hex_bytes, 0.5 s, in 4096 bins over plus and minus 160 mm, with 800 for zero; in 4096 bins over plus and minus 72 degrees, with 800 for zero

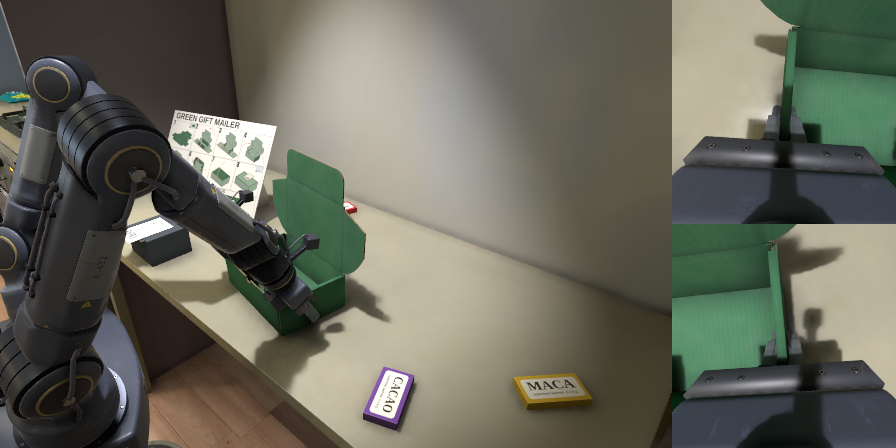R -65 577 720, 38 88 28, 59 0 -81, 10. L -203 569 905, 41 86 31, 60 0 -80, 9. Base. Camera 599, -1 46 89, 100 2 0

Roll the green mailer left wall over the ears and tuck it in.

8048057F1807800800D717B27FE8847FD7FF809D50800800800
